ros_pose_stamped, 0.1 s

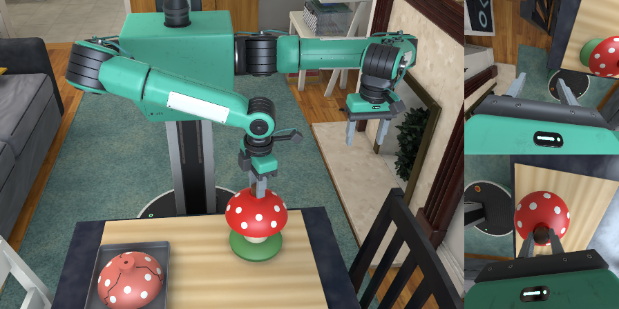R 502 194 208, 0 0 -100, 95 32 0, 31. L 447 466 302, 1 0 -100, 1 -100 0, 66. Base. Camera 1269 92 908, -79 4 -61, 6 100 -1
right_pose: {position: {x: 0.5022, y: 0.1945, z: 0.2082}, orientation: {x: 0.584, y: 0.812, z: 0.000, w: 0.000}}
right_gripper: {position: 0.0308}
left_pose: {position: {x: 0.4475, y: 0.4660, z: 0.3023}, orientation: {x: -1.000, y: -0.003, z: -0.004, w: 0.001}}
left_gripper: {position: 0.0663}
base: {forward: 0.0000, left: 0.0000, turn_left: 0.000}

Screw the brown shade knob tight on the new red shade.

right_pose: {position: {x: 0.5024, y: 0.1948, z: 0.2075}, orientation: {x: 0.588, y: 0.809, z: 0.000, w: 0.000}}
right_gripper: {position: 0.0608}
left_pose: {position: {x: 0.4475, y: 0.4661, z: 0.3022}, orientation: {x: -1.000, y: -0.003, z: -0.004, w: 0.001}}
base: {forward: 0.0001, left: 0.0001, turn_left: 0.000}
